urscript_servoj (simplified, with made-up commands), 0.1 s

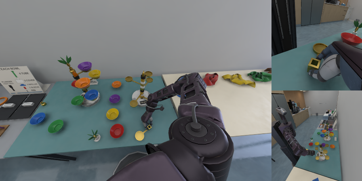R joints 61 64 -117 89 138 -57 -90, 237 -249 16, -53 7 -85, 1 100 7, 8, tips 13 24 104, 13 54 105, 5 37 55, -8 33 50, -18 33 46. Torso joints 684. Base. Head -36 49. Camera 114 -48 662, 53 -38 -76, -58 -81 0
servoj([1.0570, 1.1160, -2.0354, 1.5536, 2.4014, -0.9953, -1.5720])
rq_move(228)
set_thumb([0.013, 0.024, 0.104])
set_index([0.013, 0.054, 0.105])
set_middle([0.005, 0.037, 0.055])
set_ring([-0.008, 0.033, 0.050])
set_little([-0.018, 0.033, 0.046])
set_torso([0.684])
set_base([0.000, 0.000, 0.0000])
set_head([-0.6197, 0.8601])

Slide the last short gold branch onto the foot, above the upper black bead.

servoj([1.0681, 1.1267, -2.0357, 1.5718, 2.3946, -0.9971, -1.5592])
rq_move(255)
set_thumb([0.017, 0.057, 0.088])
set_index([0.020, 0.020, 0.086])
set_middle([0.005, 0.037, 0.054])
set_ring([-0.008, 0.033, 0.049])
set_little([-0.017, 0.033, 0.044])
set_head([-0.6185, 0.8601])
